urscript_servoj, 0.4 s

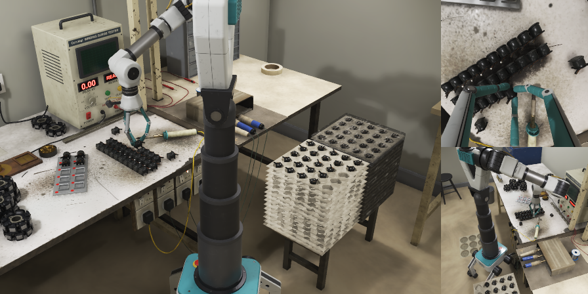R joints 52 60 -90 102 -118 63 -35, 371 -266 802, 0 0 -100, -10 -99 0, 16, tips 0 -19 198, 4 2 198, -17 10 199. Torso joints 512. Base. Camera -202 1388 1785, 12 -85 -51, -99 -14 0
servoj([0.9156, 1.0513, -1.5703, 1.7886, -2.0515, 1.1053, -0.6133])
rq_move(232)
set_thumb([0.000, -0.019, 0.198])
set_index([0.004, 0.002, 0.198])
set_middle([-0.017, 0.010, 0.199])
set_torso([0.512])
set_base([0.000, 0.000, 0.0000])

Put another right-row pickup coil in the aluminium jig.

servoj([0.9640, 0.9313, -1.5082, 1.7776, -2.0720, 1.2641, -0.0902])
rq_move(254)
set_thumb([0.000, -0.012, 0.196])
set_index([-0.004, -0.002, 0.195])
set_middle([-0.007, 0.003, 0.196])
set_base([0.000, 0.000, 0.0001])
